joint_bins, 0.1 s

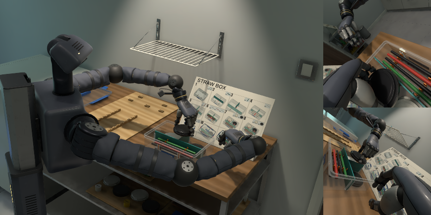R joints 71 37 -52 47 126 -82 -79, 658 -227 917, 9 49 -87, 14 86 50, 26, tips 15 26 124, 24 67 125, 6 67 125, -10 40 66, -22 39 59. L joints 91 22 -88 73 109 -60 -33, 598 -5 903, 0 1 -100, -18 98 1, 68, tips 15 11 123, 15 -101 125, 7 -43 73, -10 -41 65, -22 -39 58. Torso joints 583. Base. Camera -247 -1222 1705, 46 78 -43, 87 -48 6

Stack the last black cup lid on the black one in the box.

128 128 128 129 128 128 128 70 128 128 128 128 128 128 128 128 128 128 128 128 128 128 128 126 112 130 103 134 120 109 141 128 128 128 128 128 128 128 128 128 128 128 128 128 128 128 128 128 128 128
